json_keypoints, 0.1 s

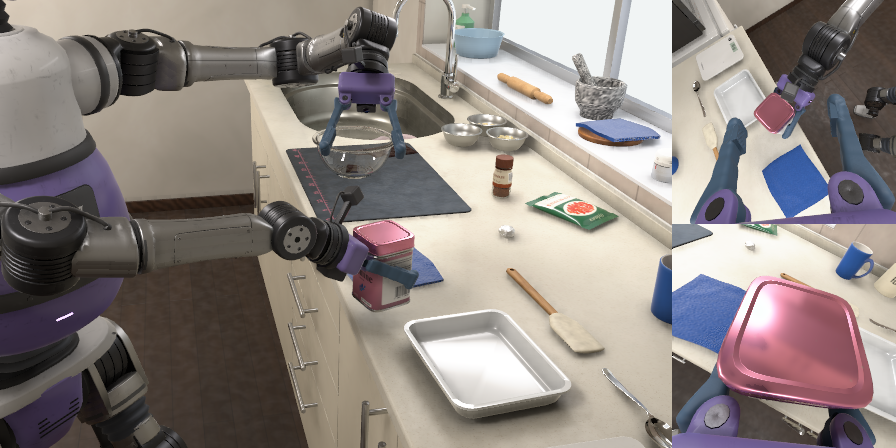R 601 256 949, 40 77 -49, 89 -46 1, 81. L 536 269 1128, 33 -63 -70, -89 -46 0, 100. Camera 1086 -674 1501, -49 77 -42, 84 54 1
{"right": {"points": [553.1, 162.9, 1007.3, 556.4, 279.0, 948.1, 646.5, 232.5, 949.0]}, "left": {"points": [496.4, 344.8, 1212.3, 483.0, 241.5, 1127.9, 589.1, 297.0, 1128.0]}}

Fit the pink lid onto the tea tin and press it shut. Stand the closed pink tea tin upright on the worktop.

{"right": {"points": [540.6, 180.0, 996.6, 564.8, 291.5, 937.7, 639.1, 237.6, 937.6]}, "left": {"points": [496.5, 344.8, 1212.3, 482.7, 241.4, 1128.0, 589.2, 296.8, 1128.0]}}
